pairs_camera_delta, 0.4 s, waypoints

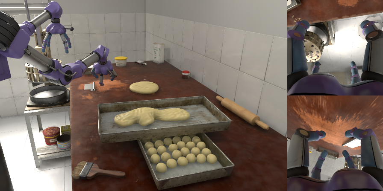R -289 -131 1707, -8 53 84, -99 -17 1, 89, tips 0 -54 179, 56 0 179, 0 54 179, -54 0 179. L -632 -349 1699, -9 91 41, 80 31 -51, 195, tips 0 110 179, 110 0 179, 0 -110 179, -110 0 179. Camera 621, 0 -92 -39

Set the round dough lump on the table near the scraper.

R: position x=+152 y=+15 z=-65 rotation rx=-0.9 ry=+5.6 rz=-24.1 grip=-1 thumb thumb_x=+0 thumb_y=+0 thumb_z=+0 index index_x=+0 index_y=+0 index_z=+0 middle middle_x=+0 middle_y=+0 middle_z=+0 ring ring_x=+0 ring_y=+0 ring_z=+0 | L: rotation rx=+0.0 ry=+0.0 rz=+0.1
